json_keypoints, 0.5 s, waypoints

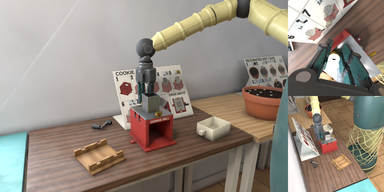R 739 -10 159, 0 1 -100, -97 -24 -1, 26. Base. Camera 57 620 469, 71 -64 -30, -67 -74 -1
{"arm": {"points": [738.7, -11.3, 278.8, 761.6, -4.4, 159.0, 716.5, -15.7, 158.7]}, "base": [0.0, 0.0, 0.000]}

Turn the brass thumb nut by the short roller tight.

{"arm": {"points": [732.0, -10.3, 278.5, 751.5, -13.6, 158.4, 711.6, -5.4, 158.6]}}
